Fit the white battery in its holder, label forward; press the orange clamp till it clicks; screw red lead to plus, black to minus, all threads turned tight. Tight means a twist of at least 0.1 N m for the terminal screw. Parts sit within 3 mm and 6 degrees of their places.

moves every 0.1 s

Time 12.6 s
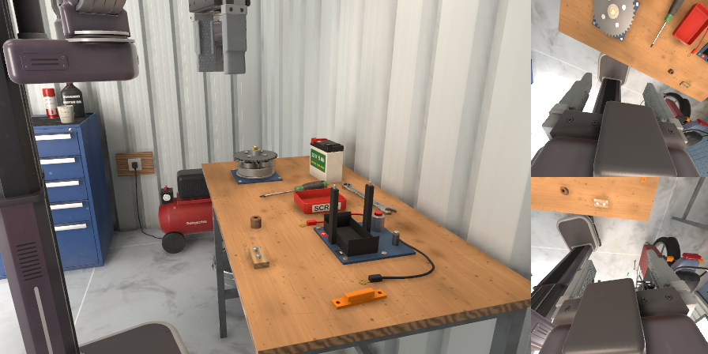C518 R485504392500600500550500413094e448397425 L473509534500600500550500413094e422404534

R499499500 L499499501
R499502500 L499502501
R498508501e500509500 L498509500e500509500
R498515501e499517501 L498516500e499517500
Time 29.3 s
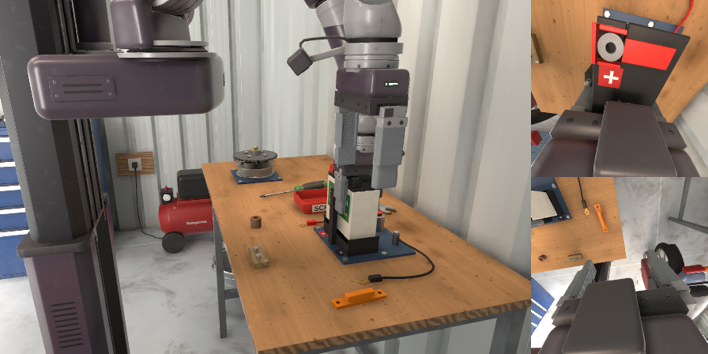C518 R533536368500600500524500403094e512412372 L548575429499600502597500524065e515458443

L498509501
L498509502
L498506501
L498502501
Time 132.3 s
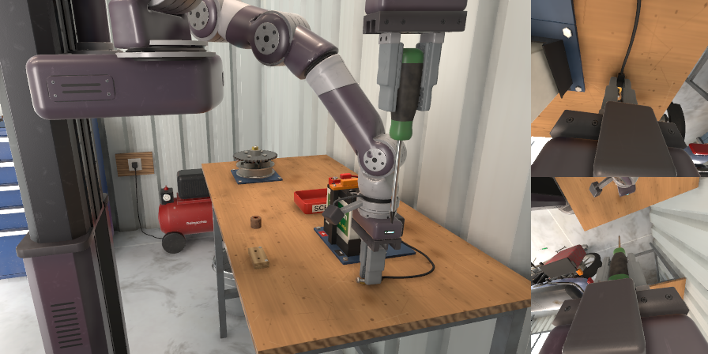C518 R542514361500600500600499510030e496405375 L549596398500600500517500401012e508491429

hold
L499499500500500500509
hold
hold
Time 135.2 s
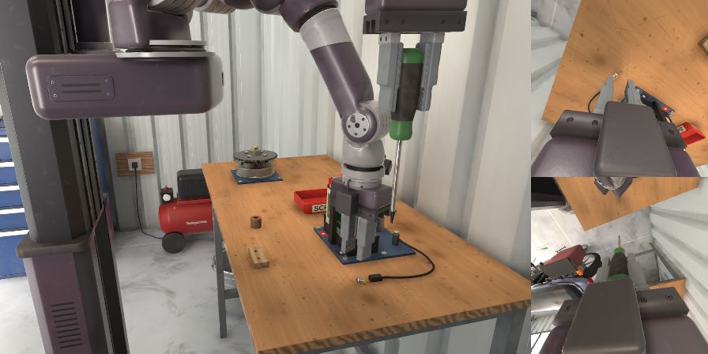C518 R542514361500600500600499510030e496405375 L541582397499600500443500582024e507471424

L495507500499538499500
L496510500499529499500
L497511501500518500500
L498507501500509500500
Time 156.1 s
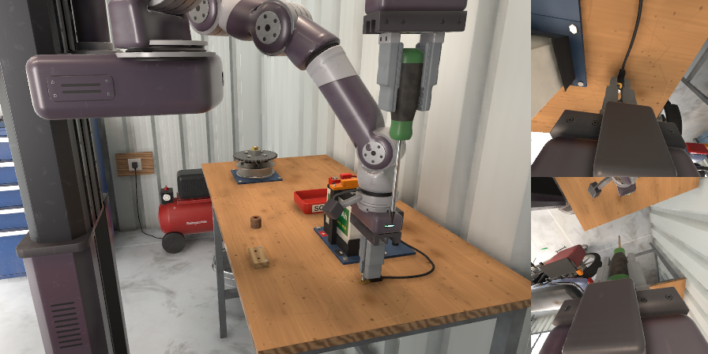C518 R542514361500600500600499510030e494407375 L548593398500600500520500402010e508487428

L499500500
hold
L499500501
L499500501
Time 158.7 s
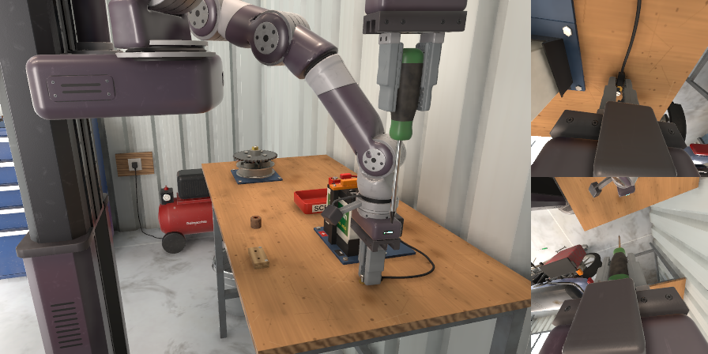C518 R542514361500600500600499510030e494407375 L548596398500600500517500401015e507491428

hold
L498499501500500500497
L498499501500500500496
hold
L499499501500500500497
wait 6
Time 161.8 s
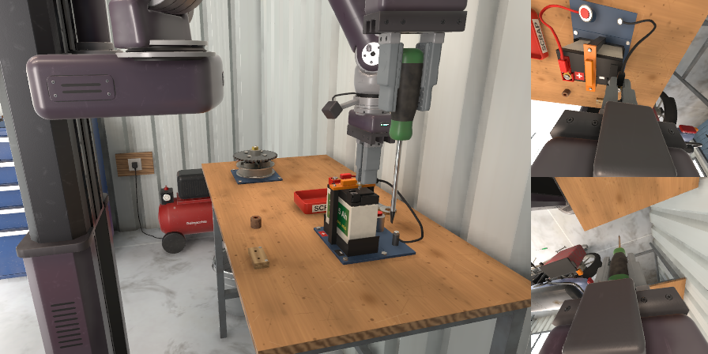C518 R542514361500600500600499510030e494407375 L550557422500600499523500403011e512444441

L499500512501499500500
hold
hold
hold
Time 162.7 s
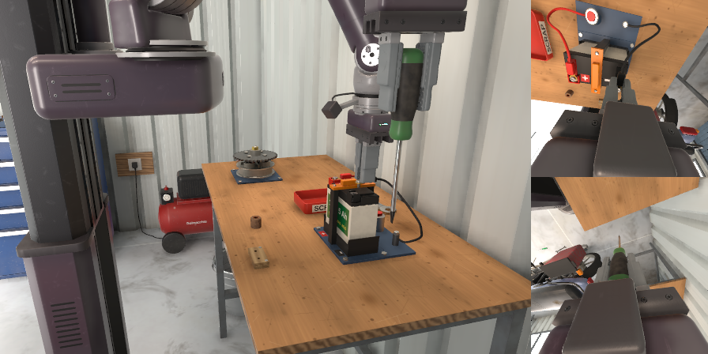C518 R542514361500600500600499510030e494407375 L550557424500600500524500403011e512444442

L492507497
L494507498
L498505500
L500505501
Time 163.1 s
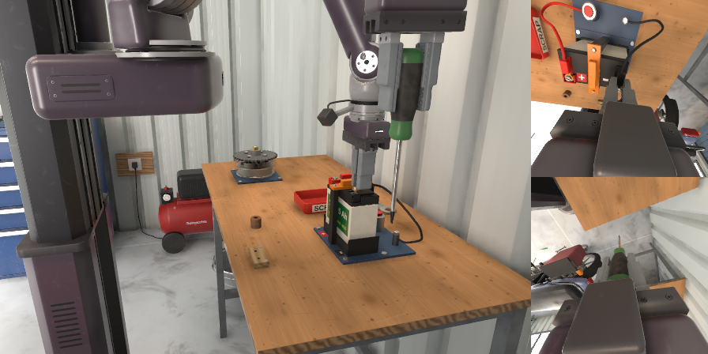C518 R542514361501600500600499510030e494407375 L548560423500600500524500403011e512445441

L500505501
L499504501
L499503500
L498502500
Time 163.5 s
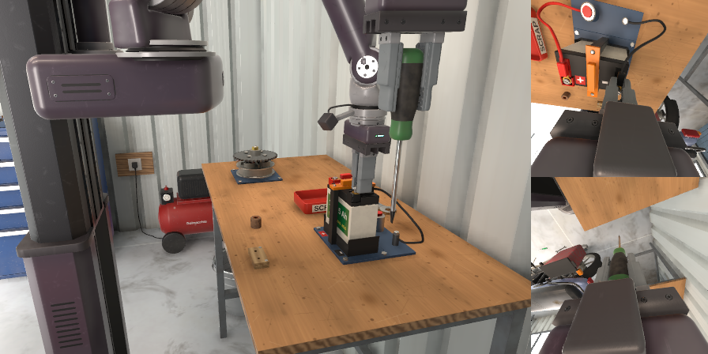C518 R542514361501600500600499510030e494407375 L548562423500600500524500403011e513447441

hold
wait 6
L498500501
L498499501
L497498502
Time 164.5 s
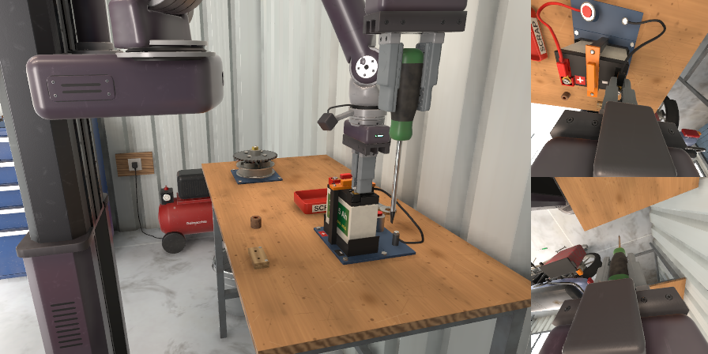C518 R542514361500600500600499510030e494407375 L548562423500600500524500403011e513447441

L497498503
L498499504
L498499504
hold
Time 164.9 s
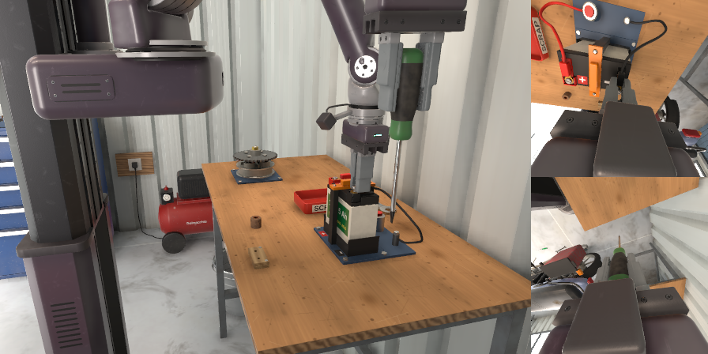C518 R542514361501600500600499510030e494407375 L548562424500600500523500403015e513446441

hold
hold
L499499501499499499500
hold
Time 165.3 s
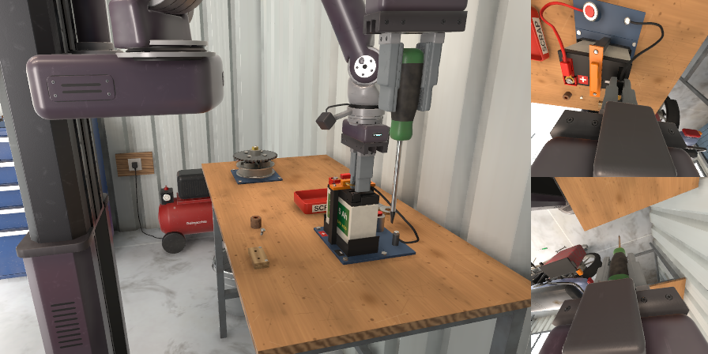C518 R542514361500600500600500510030e494407375 L548561424500600500524500403011e513446441

hold
hold
hold
hold
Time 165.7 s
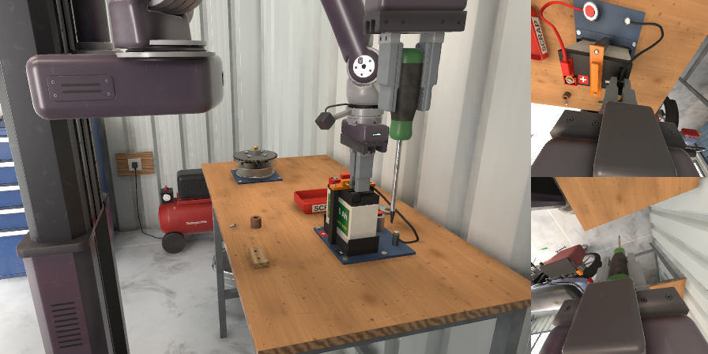C518 R542514361501600500600499510030e494407375 L548561424501600500524499403011e513446441

L499498501
L499497501
L499497501
L499497501
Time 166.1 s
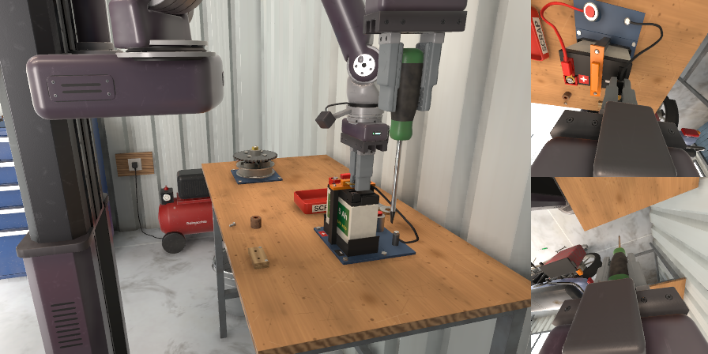C518 R542514361500600500600499510030e494407375 L548561424501600499524499403011e513445442

L499496501
L499495500
L498494500
L498494501
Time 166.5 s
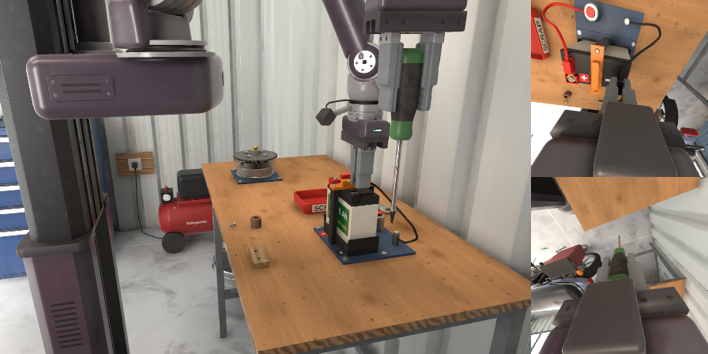C518 R542514361500600500600500510030e494407375 L548559424501600499524499403011e512444442

L499494501
L499494501
L501495501
L503496502
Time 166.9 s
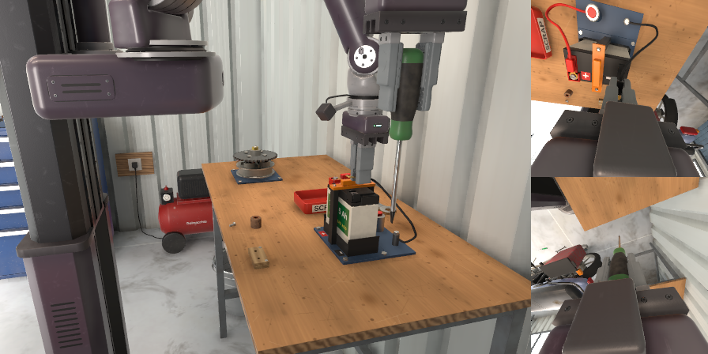C518 R542514361501600500600499510030e494407375 L548557424501600499524499403011e512443442

hold
hold
hold
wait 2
L499495495
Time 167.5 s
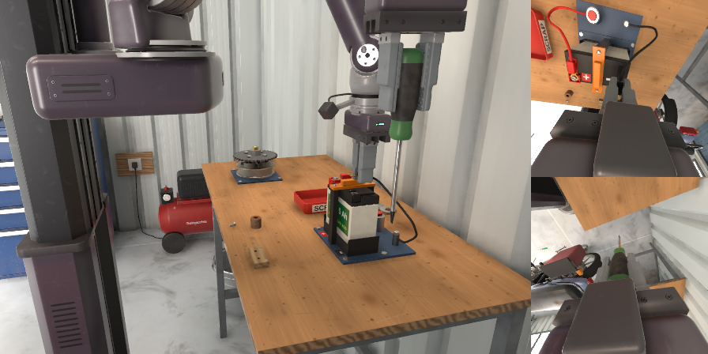C518 R542514361501600500600499510030e494407375 L549557425501600500524499403011e512443442

L499492487500501500500
L500493475500502500500
L500497465500502501500
L500500458500503500500
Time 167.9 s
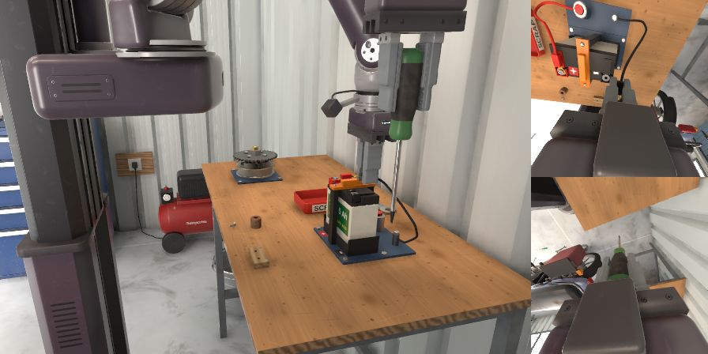C518 R542514361501600500600499510030e494407375 L549555415500600500522500402011e510444437

L499503458500503500500
L499513465500503500500
L499525474
L499536486
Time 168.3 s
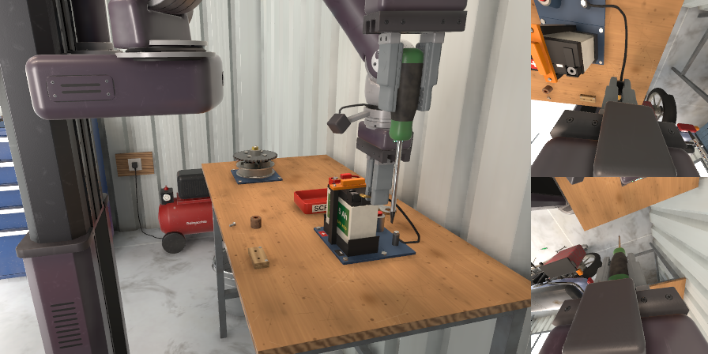C518 R542514361501600500600499510030e494407375 L549560400499600501518501402011e509455429

L500541496
L499543501
L499543501
L499543501
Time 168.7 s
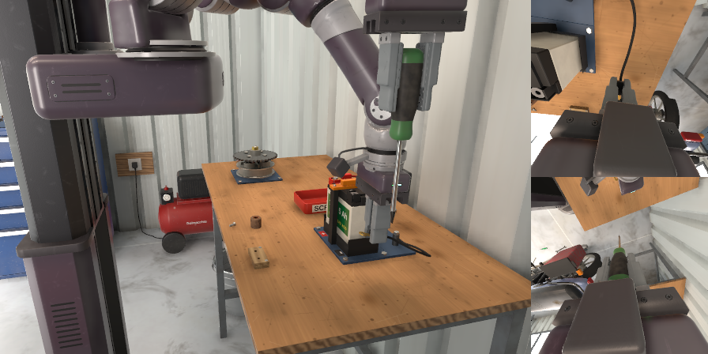C518 R542514362501600500600499510030e494407375 L549576399499600501518501402011e509472427

L499542502
L499536502
L499527501
L499518501
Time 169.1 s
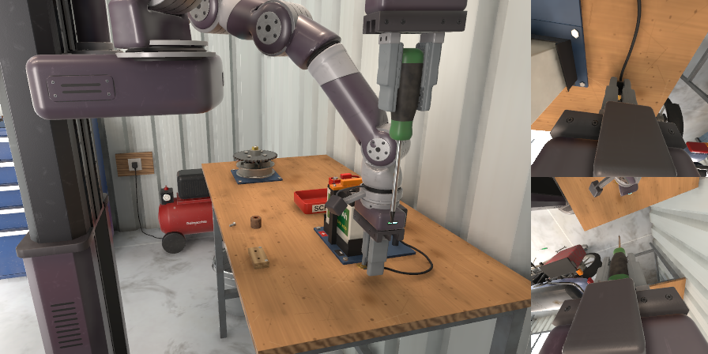C518 R542514361501600500600499510030e494407375 L549593399499600501518501402011e508489428

L499513502
L499506501
L499502501500500500510
L499499500500500500508
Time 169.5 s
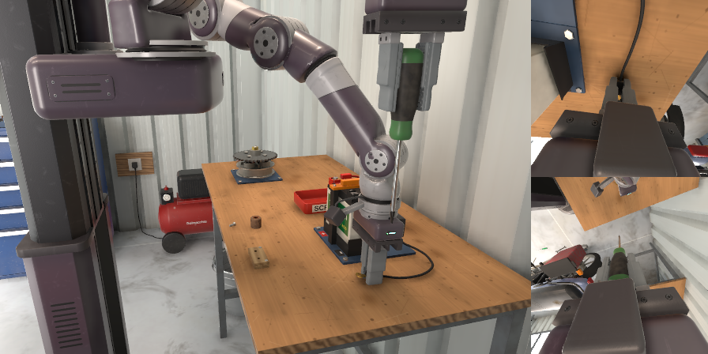C518 R542514361501600500600499510030e494407375 L549596399500600500518500402011e507493429

L499499501
hold
hold
L499495501
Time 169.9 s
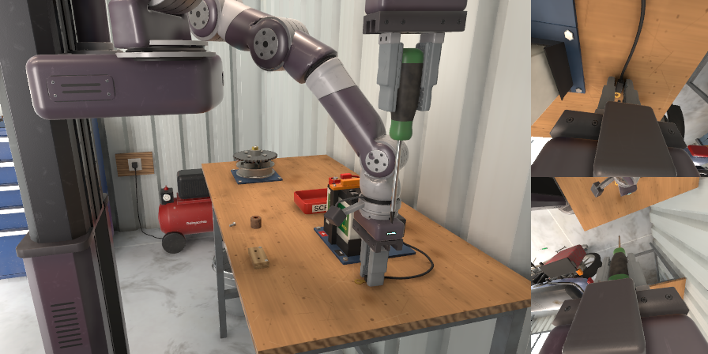C518 R542514361500600500600499510030e494407375 L549596399499600501518501402019e507493429

L499491501
L499485500
L498483501
L498487501
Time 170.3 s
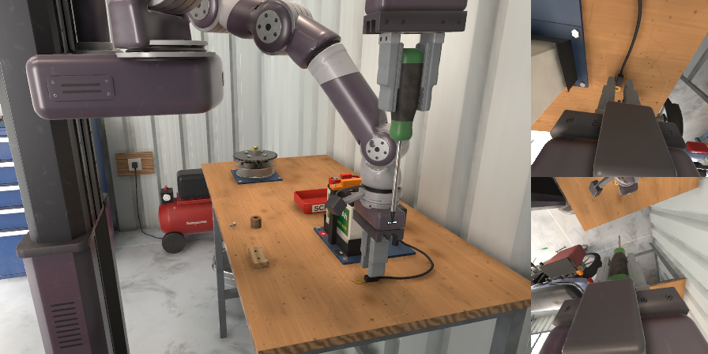C518 R542514361500600500600500510030e494407375 L549591399500600500518500402019e508487428

hold
hold
hold
hold
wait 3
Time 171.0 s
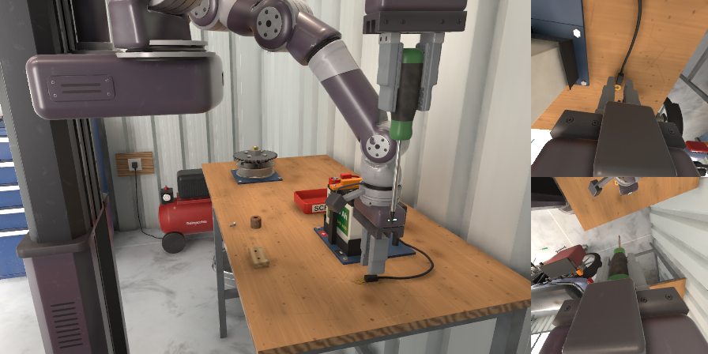C518 R542514361500600500600499510030e494407375 L549591399499600501518501402019e509485428

L499486501
L498472502
L488461511
L474460523
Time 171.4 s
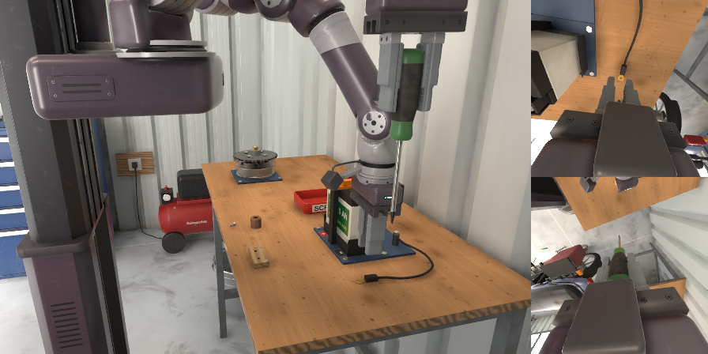C518 R542514361500600500600500510030e494407375 L546579402500600500518500402019e509473428

L461472536500499500500
L453488544500498500503
L449497547
L449499547
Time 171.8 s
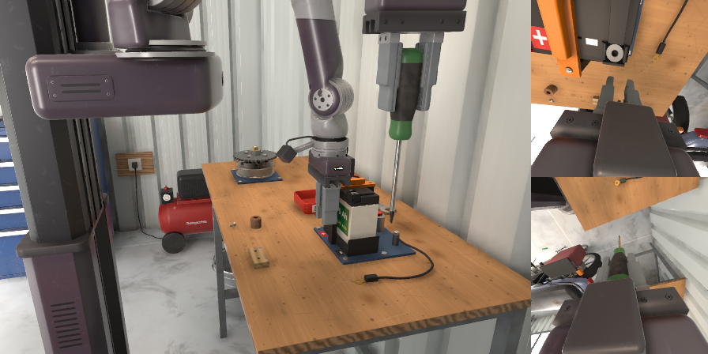C518 R542514362500600500600500510030e494407375 L528575419501600499520499402022e508453432

L448499547501499501500
L448499548501498501500
L448499547
L448500547500499500500
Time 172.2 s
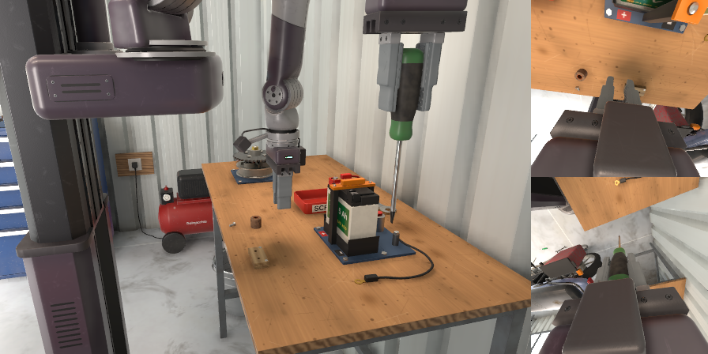C518 R542514361500600500600500510030e494407375 L507575438500600500522500402022e507448437

L449500547500499500500
L450501546500498500503
Re500501500 L456509540e518528514
L465519532
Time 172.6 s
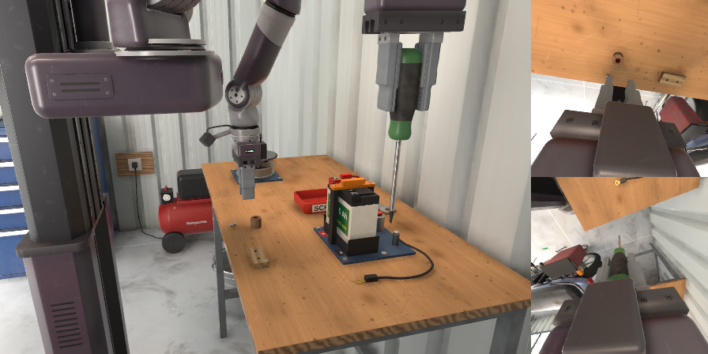C518 R541514362500600500600500510030e494407375 L488577455500600499524499403025e510453445

L478526520
L490526509
L496516503
hold
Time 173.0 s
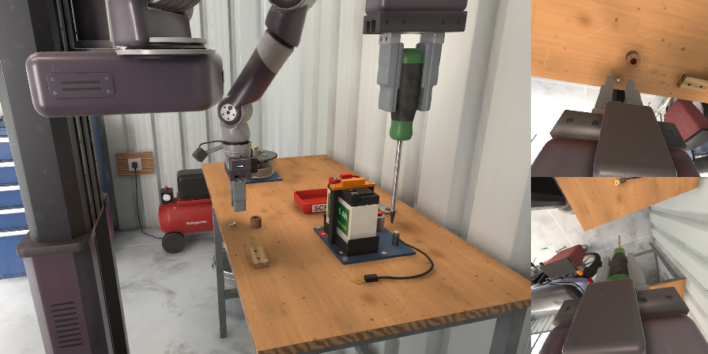C518 R542514361500600500600500510030e494407375 L484586459500600499524499403025e514467448

hold
hold
hold
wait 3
L499503501500494500497
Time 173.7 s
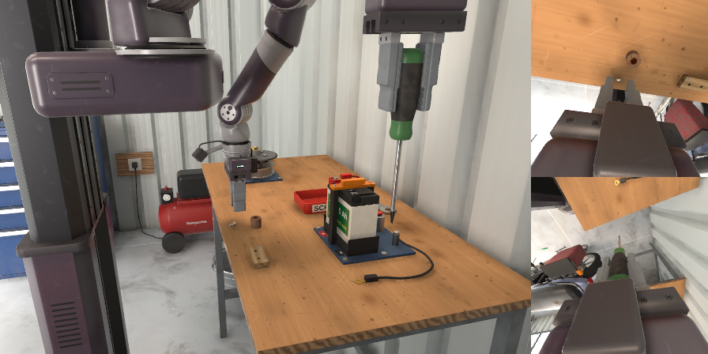C518 R542514361500600500600499510030e494407375 L484586459500600500524499403025e514467448

L498507501501487500493
L497512501501482500500
L498515501500481500500
L498516502500487500500
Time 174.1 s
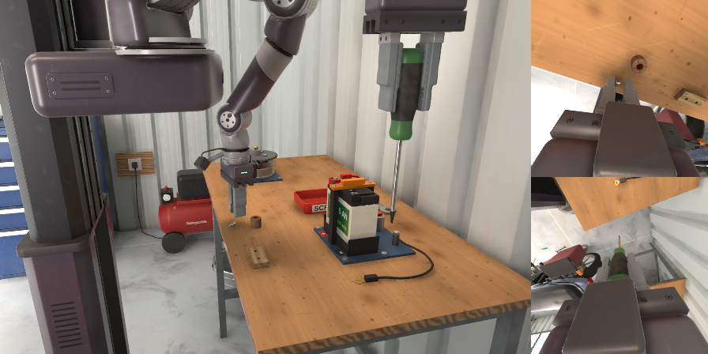C518 R542514361501600500600499510030e494407375 L484591459500600500545500411018e513472447

L499514501500494500500
L499512501
L499511501
hold
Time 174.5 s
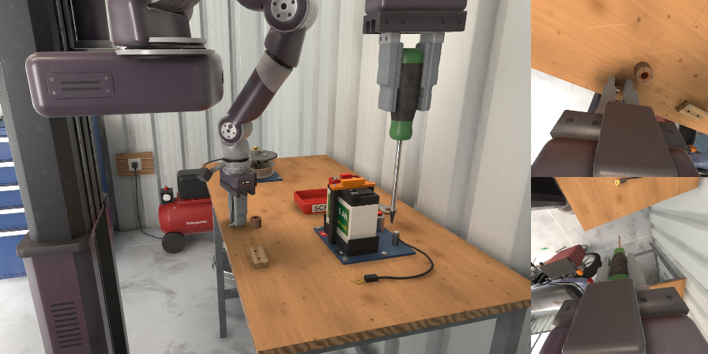C518 R542514361501600500600499510030e494407375 L484596459500600501550501413018e513477448

L499502500
hold
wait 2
L499500501
L499501501
